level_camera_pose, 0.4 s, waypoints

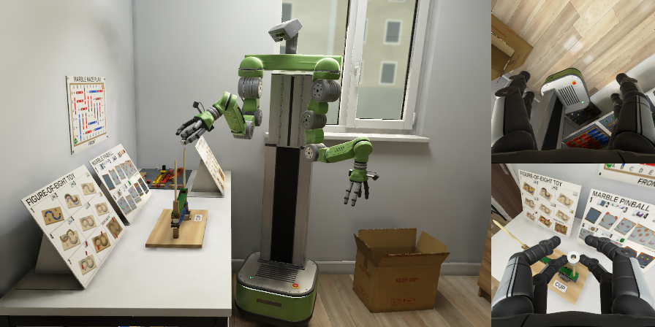R -250 233 1491, -70 58 -43, -53 0 85, 36, tips 18 -26 147, 18 26 146, -18 16 149, -18 -16 149. L 545 521 1627, 0 100 0, -66 0 -75, 126, tips 18 74 147, 18 -74 147, -18 -74 147, -18 74 147. Base. Camera 1350, 1 22 98, 100 -4 0
R437558623430558457447500585036t500500500i500500500m500500500r500500500 L636630657500600500434500425126t500500500i500500500m500500500r500500500 B500500500

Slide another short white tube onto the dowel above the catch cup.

R438560623430558457447500585036m500488497r500512496
